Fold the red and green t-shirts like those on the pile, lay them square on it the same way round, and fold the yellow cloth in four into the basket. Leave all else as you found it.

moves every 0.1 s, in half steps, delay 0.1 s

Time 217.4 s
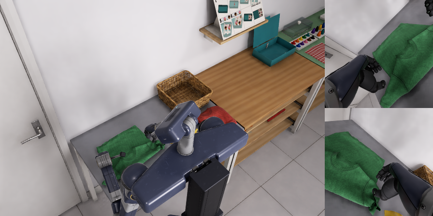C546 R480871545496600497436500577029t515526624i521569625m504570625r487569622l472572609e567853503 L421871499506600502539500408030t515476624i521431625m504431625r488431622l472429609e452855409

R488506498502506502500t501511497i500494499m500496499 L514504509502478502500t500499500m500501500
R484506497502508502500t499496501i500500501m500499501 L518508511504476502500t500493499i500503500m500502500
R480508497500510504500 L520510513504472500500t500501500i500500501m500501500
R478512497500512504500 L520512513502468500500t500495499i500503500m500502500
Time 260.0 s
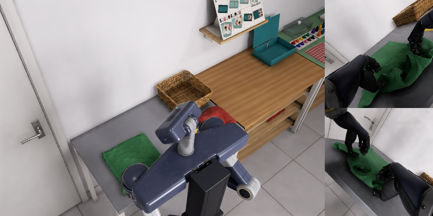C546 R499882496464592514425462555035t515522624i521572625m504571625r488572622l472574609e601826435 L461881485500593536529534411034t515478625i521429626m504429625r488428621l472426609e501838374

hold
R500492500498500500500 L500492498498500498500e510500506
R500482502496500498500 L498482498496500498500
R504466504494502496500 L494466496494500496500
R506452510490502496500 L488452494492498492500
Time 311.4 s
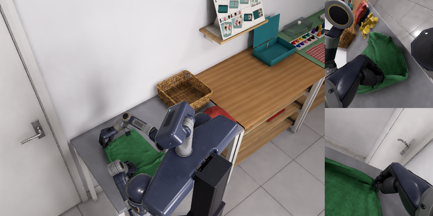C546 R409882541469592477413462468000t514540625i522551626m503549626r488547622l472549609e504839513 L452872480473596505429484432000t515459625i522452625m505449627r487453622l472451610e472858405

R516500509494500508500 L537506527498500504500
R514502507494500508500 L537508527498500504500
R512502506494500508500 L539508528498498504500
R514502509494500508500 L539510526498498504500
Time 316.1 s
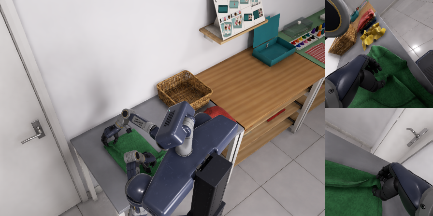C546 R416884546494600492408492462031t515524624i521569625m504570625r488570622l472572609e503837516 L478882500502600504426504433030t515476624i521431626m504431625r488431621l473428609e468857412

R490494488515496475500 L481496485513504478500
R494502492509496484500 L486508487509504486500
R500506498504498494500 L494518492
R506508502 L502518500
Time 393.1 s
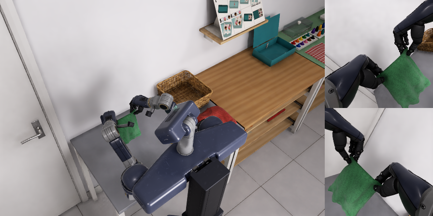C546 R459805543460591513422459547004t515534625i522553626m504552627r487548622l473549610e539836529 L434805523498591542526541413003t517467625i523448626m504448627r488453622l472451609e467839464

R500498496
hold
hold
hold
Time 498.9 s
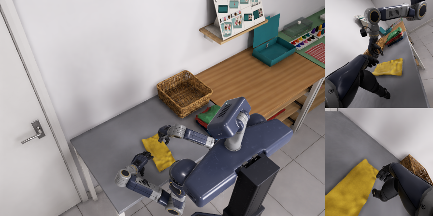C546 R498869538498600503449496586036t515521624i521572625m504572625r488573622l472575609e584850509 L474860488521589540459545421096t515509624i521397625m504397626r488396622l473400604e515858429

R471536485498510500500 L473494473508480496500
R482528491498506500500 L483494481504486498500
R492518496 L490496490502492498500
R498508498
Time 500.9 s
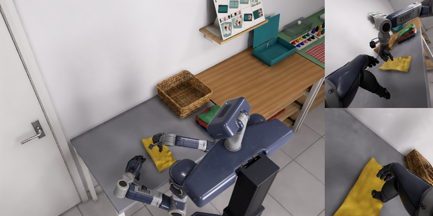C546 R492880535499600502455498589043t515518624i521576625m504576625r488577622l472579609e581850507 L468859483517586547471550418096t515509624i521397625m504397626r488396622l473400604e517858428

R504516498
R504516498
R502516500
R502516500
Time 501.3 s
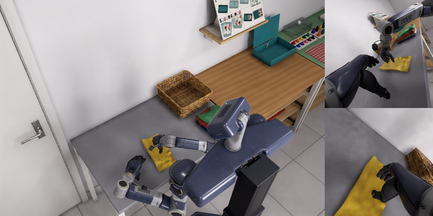C546 R492884535499600502455498589044t515518624i521576625m504576625r488577622l472579609e582850507 L468859483517586547471550418096t515509624i521397625m504397626r488396622l473400604e517858428

R504516498
R504516498
R502512500
R502508500
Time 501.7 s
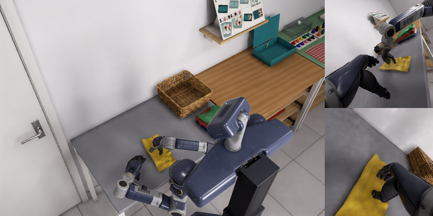C546 R492887535499600502455498589044t515518624i521576625m504576625r488577622l472579609e583851506 L468859483517586547471550418096t515509624i521397625m504397626r488396622l473400604e517858428

R502504500
hold
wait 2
R502500498
R502502498
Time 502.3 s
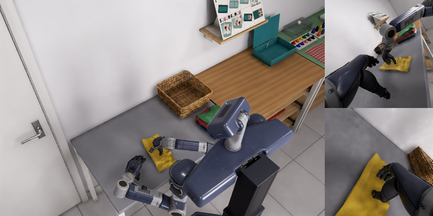C546 R492888535499600502455498589044t515518624i521576625m504576625r488577622l472579609e583851506 L468859483517586547471550418096t515509624i521397625m504397626r488396622l473400604e517858428

R502504500
R502506500
R502506500
Rt500500501
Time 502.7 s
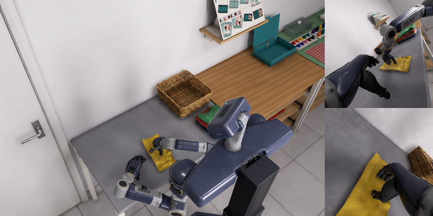C546 R492889535499600502455497589044t515517624i521576625m504576625r488577622l472579609e583851506 L468859483517586547471550418096t515509624i521397625m504397626r488396622l473400604e517858428

R504508498
hold
R504508500
R504506500t501500500
R504506500502500500500
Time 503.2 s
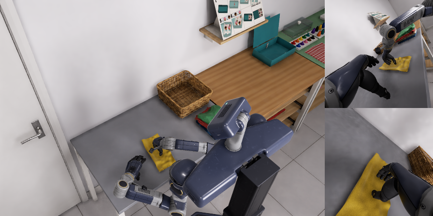C546 R492889535499600502455498589044t514517625i521576625m504576625r488577622l472579609e583851506 L468859483517586547471550418096t515509624i521397625m504397626r488396622l473400604e517858428

L502498500
hold
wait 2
Rt500505500i500495500m500495500r500495500l500495500
R504506498
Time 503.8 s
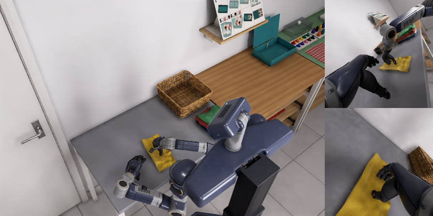C546 R492889535498600502455497589043t515517624i521575625m504575625r488576622l472578609e583851506 L468859483517586547471550418096t515509624i521397625m504397626r488396622l473400604e517858428

Ri500495500m500495500r500495500l500495500
Rt500505500i500495500m500495500r500495500l500495500
R504504500i500495500m500495500r500495500l500495500
Rt501505500i500495500m500495500r500495500l500495500
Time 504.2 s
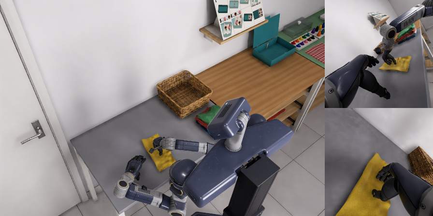C546 R492889535498600502455497589032t514521624i521568625m504568625r488568622l472570609e583851506 L468859483517586547471550418096t515509624i521397625m504397626r488396622l473400604e517858428

Rt501505500i500495500m500495500r500495500l500495500
Rt500505500i500495500m500495500r500495500l500495500
R502506500t500505500i500495500m500495500r500495500l501494500
Rt500506500i500495500m500495500r500495500l501494500
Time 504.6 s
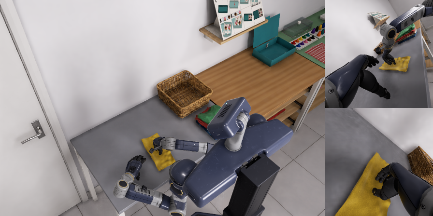C546 R492889535498600502455497589021t515525625i521561625m504561625r488562622l472564609e583851506 L468859483517586547471550418096t515509624i521397625m504397626r488396622l473400604e517858428

Rt500506500i500495500m500495500r500495500l500495500
Rt501506500i500495500m500495500r500495500l500495500
R504504500t501506500i500494500m500495500r500495500l500495500
Rt501506500i500494500m500495500r500495500l500495500
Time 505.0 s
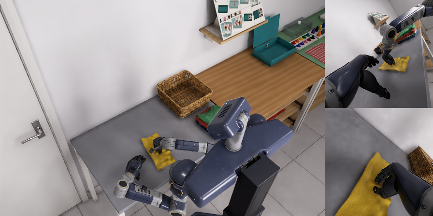C546 R492889535498600502455497589009t515531625i521555626m504555626r488556622l472557609e583851506 L468859483517586547471550418096t515509624i521397625m504397626r488396622l473400604e517858428

Rt500507500i500494500m500495500r500494500l500495500
R504506500t500507500i500494499m500494500r500494500l500494500
Rt500508499i500494498m500494499r500495500
Rm500498499
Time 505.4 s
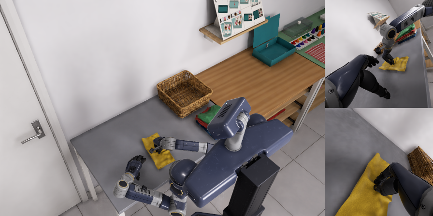C546 R492888535498600503455497589000t515535626i521549625m504549626r488548622l472550609e583851506 L468859483517586547471550418096t515509624i521397625m504397626r488396622l473400604e517858428

Rt501514496i499493497m500497498
Rt502520493i498490496m500496498
Rt502522492i498489495m500495497
R504506498
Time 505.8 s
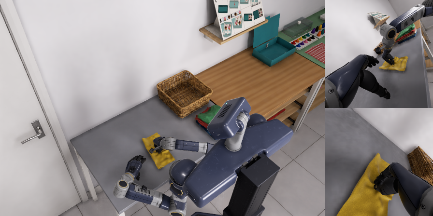C546 R492888535498600503455497589000t514537625i520549625m504549625r488547622l472549609e583851506 L468859483517586547471550418096t515509624i521397625m504397626r488396622l473400604e517858428

hold
hold
hold
R504508500
hold
hold
hold
R504506500
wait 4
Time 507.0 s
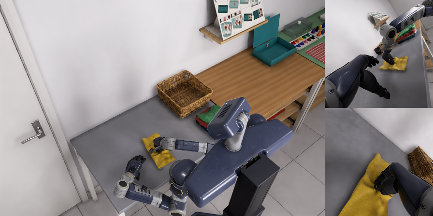C546 R492888535498600503455497589000t514538625i520550625m503549625r488547622l472549609e583851506 L468859483517586547471550418096t515509624i521397625m504397626r488396622l473400604e517858428

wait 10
R506506498t502516494i500492497m501498499r500502500l499502500
Rt501502498i502505501m500510501r499511501l498508501
R506506500498500498500t501485499i501519501m500525502r499522502l498522501
R504504502t501479500i501523500m500525500r500521500l501526500
R502504504t500477500i500522499m501520499r501513499
R502504504t500483500i500519498m501513499r501508498
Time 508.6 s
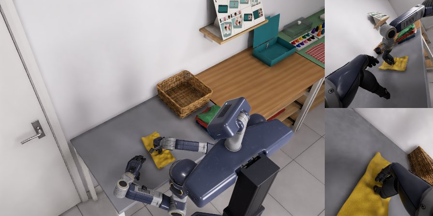C546 R492889535499600502455498589035t515523624i521571625m504574625r487570622l472576610e583851506 L468859483517586547471550418096t515509624i521397625m504397626r488396622l473400604e517858428

R502504504t500487500i500511499m500505500r500506499l501503499
R502502504t500491500i500501500m500499500
R500502502t500500501i500499501m500501500r500501500l500499500
R500502504t500512500i500496501m500499500
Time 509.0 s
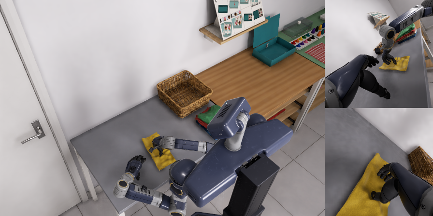C546 R492889536499600502455498589052t515512624i521580625m504578625r487576621l473579609e582851506 L468859483517586547471550418096t515509624i521397625m504397626r488396622l473400604e517858428

Rt501520498i500494500m500498500
R502504504t502523496i500492499m500496499
R500502506t501515497i500493499m500496499r500498500l500498500
R500500506t500504500i500497500m500497500r500496500l500497500
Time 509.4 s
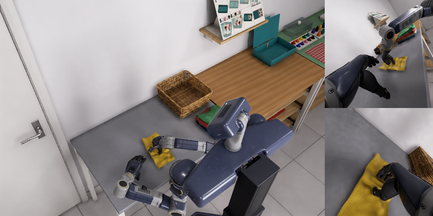C546 R491889537499600502455498589027t516533622i521573625m504576624r488575621l472577609e582850507 L468859483517586547471550418096t515509624i521397625m504397626r488396622l473400604e517858428

R500500504t499497502r500496500l500496500
R500500504t499495502r500496500l500496500
R500502504m500499501r500497500l500496500
R500502504t500496501i500501501
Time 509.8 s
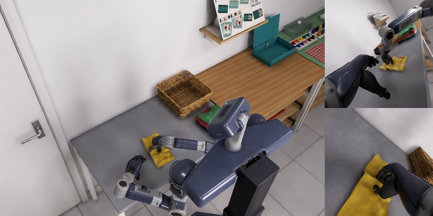C546 R491889538499600502455498589025t515532623i521571625m504574624r488570621l472572609e581850507 L468859483517586547471550418096t515509624i521397625m504397626r488396622l473400604e517858428

R502502504r500498500
R502502504
R500502504l500499500
R500502504t499498501
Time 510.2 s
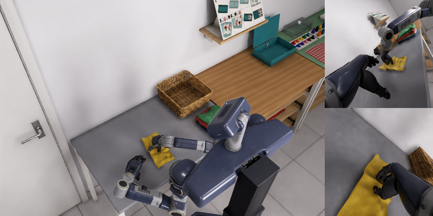C546 R490889539499600502455498589028t516529623i521571625m504572625r488568621l472570609e581850507 L468859483517586547471550418096t515509624i521397625m504397626r488396622l473400604e517858428

Ri500501500
hold
Rr500499500
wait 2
R502504500498500498500
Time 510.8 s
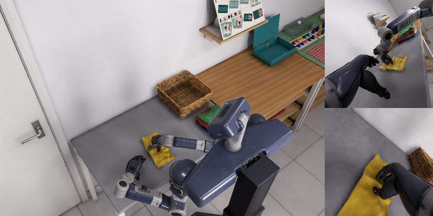C546 R490889539499600502455498589029t515528624i521572625m504573625r488567621l472570609e581850508 L468859483517586547471550418096t515509624i521397625m504397626r488396622l473400604e517858428

R502504502492500496500
R502506502492500496500
hold
R504508498498500498500
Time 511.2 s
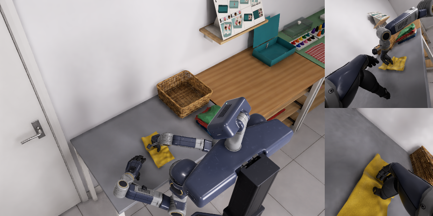C546 R490889540501600498455502589029t515527624i521571625m504572625r488567621l472570609e579849509 L468859483517586547471550418096t515509624i521397625m504397626r488396622l473400604e517858428

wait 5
Rt500505499i500499500m500499500
R506508494t501510497i500496499m500498499
Rt502516495i500493498m500496499l500499500
R506508492t501513496i500493499
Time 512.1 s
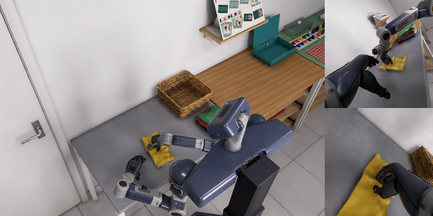C546 R490889539501600498455502589012t516540621i521566624m504569624r488567621l472569610e579849508 L468859483517586547471550418096t515509624i521397625m504397626r488396622l473400604e517858428

R506508492
R506506490i500497500m500498500r500498500l501498500
R506506490t500502500i500497500
R506506492t500502500m500498501r500498500l500498500
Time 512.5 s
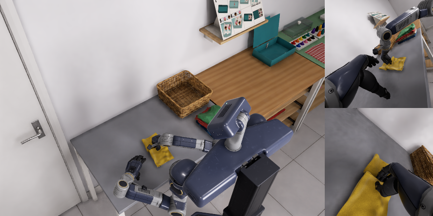C546 R490889538501600498455502589005t516545620i521562623m504566623r488566621l473567610e580849508 L468859483517586547471550418096t515509624i521397625m504397626r488396622l473400604e517858428

R506506492t500502500i500498500r500498500l500498500
R506508492t500503499i500497499m500498500r500498500l500498500
R506508492i500496499m500498500r500498500l500498500
R508508490
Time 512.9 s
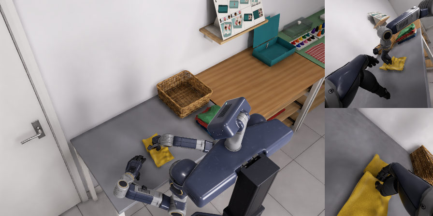C546 R491889537501600498455502589002t517546620i521562624m504564624r488563621l472565610e580849507 L468859483517586547471550418096t515509624i521397625m504397626r488396622l473400604e517858428

Rr500499500
R506510494l500499500
Rt500503499m500499500r500499500
hold
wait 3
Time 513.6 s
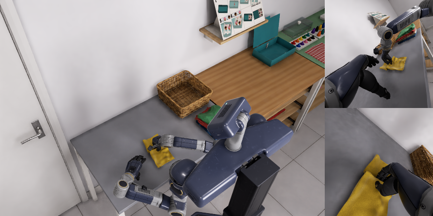C546 R491889537501600498455502589002t517546620i521562624m504564624r488562621l472564609e581850507 L468859483517586547471550418096t515509624i521397625m504397626r488396622l473400604e517858428

hold
R504508496
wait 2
R504506496m500499500
R504502496
R504496498
R502488498
R502478500i500496499m500499500
R500472502t500503499l500499500
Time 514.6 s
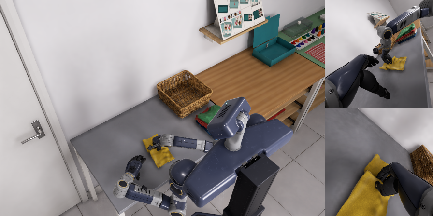C546 R491888537502600497455503589001t517546620i521561624m504563624r488562621l472564609e580849507 L468859483517586547471550418096t515509624i521397625m504397626r488396622l473400604e517858428

R502474502r500499500
R500474502t500504499
R500476502m500498500
R500480502
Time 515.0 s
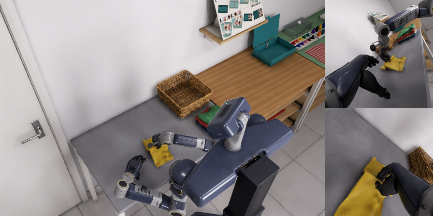C546 R491882537502600497455503589001t517546620i521561624m504563624r488561621l472563609e579848509 L468859483517586547471550418096t515509624i521397625m504397626r488396622l473400604e517858428

R502486500i499496499
R502490500t500504499i499495499r500499500l500499500
Rm500498499
Rt500505498
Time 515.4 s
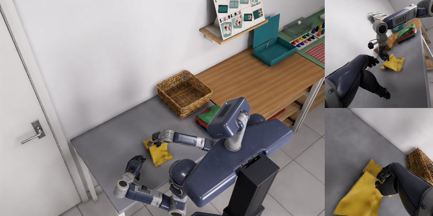C546 R491879538502600497455503589000t516546620i520561624m504563624r488560621l472562609e578848509 L468859483517586547471550418096t515509624i521397625m504397626r488396622l473400604e517858428

Ri500494498m500497499r500499500l500499500
hold
R502498498
R502494498
R502488500502500502500
R502478500
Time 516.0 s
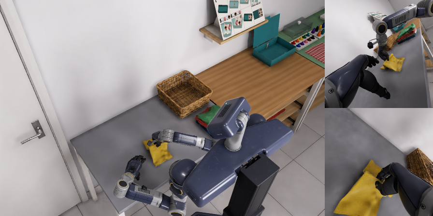C546 R491878538501600498455503589000t516546620i521561624m504562624r488559621l472561609e578848509 L468859483517586547471550418096t515509624i521397625m504397626r488396622l473400604e517858428

R504470500502502500500
R502462500502500500500
R502458500502500502500
R502456500502500502500
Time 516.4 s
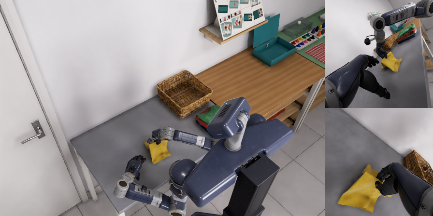C546 R491871538500600499456501590000t516546620i521561624m504562624r488559621l472561609e577847510 L468859483517586547471550418096t515509624i521397625m504397626r488396622l473400604e517858428

R502456500504500500500
R500454498504500502500
R500454500
R502456500502500500500
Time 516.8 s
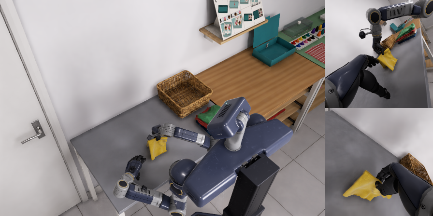C546 R491861538499600501456498590000t516546620i521561624m504562624r488559621l472561609e574845512 L468859483517586547471550418096t515509624i521397625m504397626r488396622l473400604e517858428

R502456500502500500500
R502460500502500502500
R502466500502500502500
R504476500
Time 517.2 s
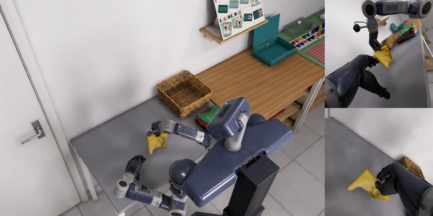C546 R490853538498600503456497590000t516546620i521561624m504562624r488559621l472561609e571842513 L468859483517586547471550418096t515509624i521397625m504397626r488396622l473400604e517858428

R504486500
R502492500
hold
hold
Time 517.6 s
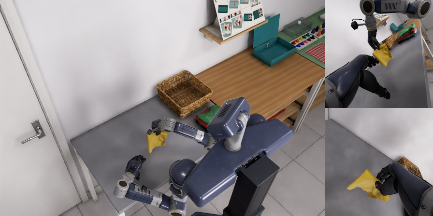C546 R491851538499600503456497590000t516546620i521561624m504562624r488559621l472561609e570842514 L468859483517586547471550418096t515509624i521397625m504397626r488396622l473400604e517858428

hold
hold
hold
hold
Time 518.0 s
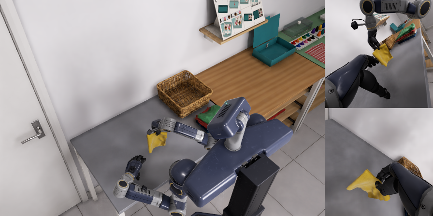C546 R491851538499600503456497590000t516546620i521561624m504562624r488559621l472561609e570842514 L468859483517586547471550418096t515509624i521397625m504397626r488396622l473400604e517858428

hold
hold
hold
hold
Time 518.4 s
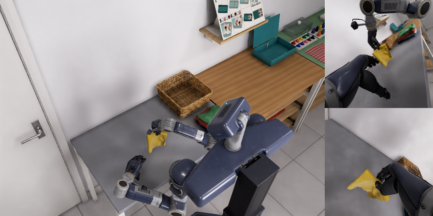C546 R491851538499600503456497590000t516546620i521561624m504562624r488559621l472561609e570842514 L468859483517586547471550418096t515509624i521397625m504397626r488396622l473400604e517858428

hold
hold
hold
hold
hold
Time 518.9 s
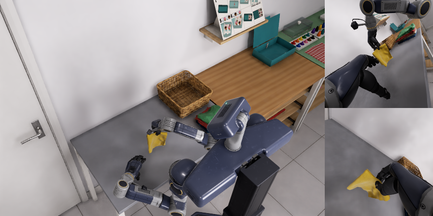C546 R491851538499600503456497590000t516546620i521561624m504562624r488559621l472561609e570842514 L468859483517586547471550418096t515509624i521397625m504397626r488396622l473400604e517858428

hold
R506492500502498502500
R510484502504498502500
R518470507506496502500
R526458513508494504500e513498517
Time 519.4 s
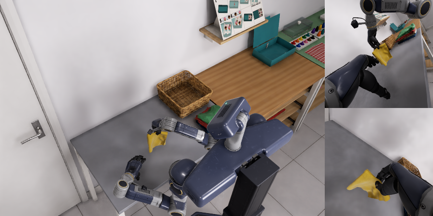C546 R492849539498600505455495589000t516546620i521561624m504562624r488559621l472561609e571842514 L468859483517586547471550418096t515509624i521397625m504397626r488396622l473400604e517858428

R535454517510490506500
R545454524510488506500
R553462528508488504500
R557470532508488504500
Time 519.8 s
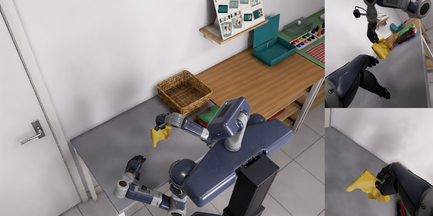C546 R499839544493599512448486585000t516546620i521561624m504562624r488559621l472561609e577843517 L468859483517586547471550418096t515509624i521397625m504397626r488396622l473400604e517858428

R559474534506488504500
R561478534506488504500
R561482534506490504500
R561484536504490504500
